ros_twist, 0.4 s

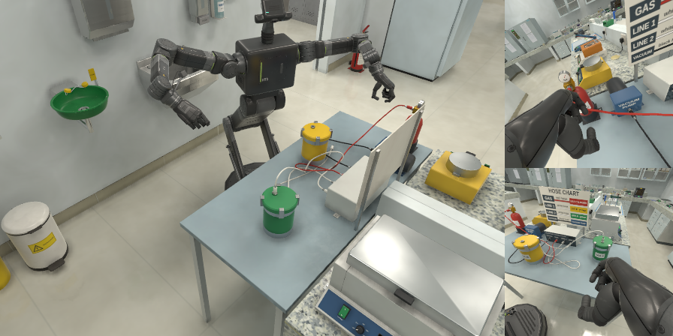R 398 -471 311, -18 49 -85, 94 34 0, 15, tips 18 26 107, 17 68 108, 6 44 75, -10 40 66, -21 39 59. L 448 415 229, 20 -20 -96, -86 -50 -8, 16, tips 17 -25 106, 17 -68 108, 6 -44 74, -10 -40 66, -22 -39 60. Base. Camera 1627 -799 1126, -70 31 -64, 40 91 0

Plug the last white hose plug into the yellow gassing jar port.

right_twist: {linear: {x: 0.000, y: 0.000, z: 0.000}, angular: {x: 0.00, y: 0.00, z: 0.00}}
right_gripper: {position: 0.015}
right_thumb: {thumb_x: 0.000, thumb_y: 0.000, thumb_z: 0.000}
right_index: {index_x: 0.000, index_y: 0.000, index_z: 0.000}
right_middle: {middle_x: 0.000, middle_y: 0.000, middle_z: 0.000}
right_ring: {ring_x: 0.000, ring_y: 0.000, ring_z: 0.000}
right_little: {little_x: 0.000, little_y: 0.000, little_z: 0.000}
left_twist: {linear: {x: -0.011, y: -0.032, z: -0.012}, angular: {x: -0.01, y: 0.03, z: -0.69}}
left_gripper: {position: 0.016}
left_thumb: {thumb_x: 0.000, thumb_y: 0.000, thumb_z: 0.000}
left_index: {index_x: 0.000, index_y: 0.000, index_z: 0.000}
left_middle: {middle_x: 0.000, middle_y: 0.000, middle_z: 0.000}
left_ring: {ring_x: 0.000, ring_y: 0.000, ring_z: 0.000}
left_little: {little_x: 0.000, little_y: 0.000, little_z: 0.000}
cmd_vel: {linear: {x: 0.000, y: 0.000}, angular: {z: 0.000}}
